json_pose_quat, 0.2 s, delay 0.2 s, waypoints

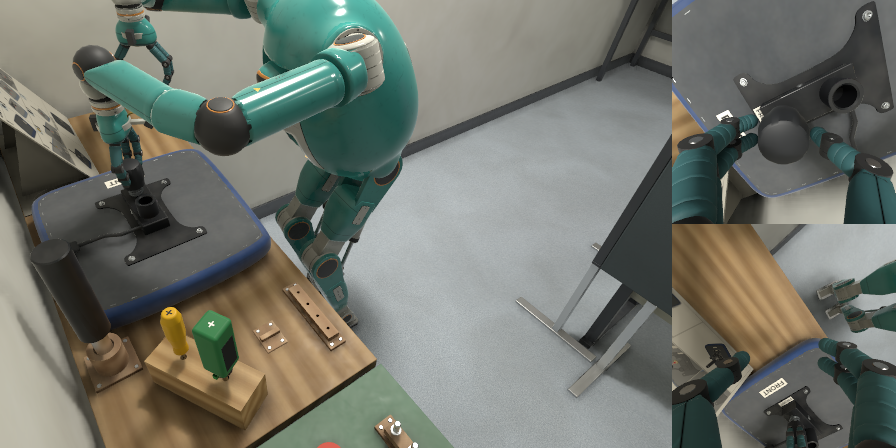R 418 -188 990, 0 0 -100, -89 46 0, 75, tips 0 -47 145, 12 46 147, -12 46 146. L 532 72 914, 0 0 -100, 38 93 0, 57, tips 0 38 145, 12 -36 147, -12 -36 147. Base. Camera 552 987 1523, -38 -63 -68, -87 49 4
{"right": {"position": [0.418, -0.188, 0.990], "rotation": [0.002, 0.520, -0.854, 0.000], "gripper": 0.075, "thumb": [0.000, -0.047, 0.145], "index": [0.012, 0.046, 0.147], "middle": [-0.012, 0.046, 0.146]}, "left": {"position": [0.532, 0.072, 0.914], "rotation": [0.002, 0.192, 0.981, 0.000], "gripper": 0.057, "thumb": [0.000, 0.038, 0.145], "index": [0.012, -0.036, 0.147], "middle": [-0.012, -0.036, 0.147]}, "base": [0.000, 0.000, 0.000]}

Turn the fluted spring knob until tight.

{"right": {"rotation": [0.003, 0.522, -0.853, 0.003], "thumb": [0.000, -0.047, 0.146]}, "left": {"position": [0.532, 0.073, 0.914], "rotation": [0.002, 0.175, 0.985, 0.000], "gripper": 0.056, "thumb": [0.000, 0.036, 0.145], "index": [0.012, -0.035, 0.147], "middle": [-0.012, -0.035, 0.147]}, "base": [0.000, -0.001, 0.000]}
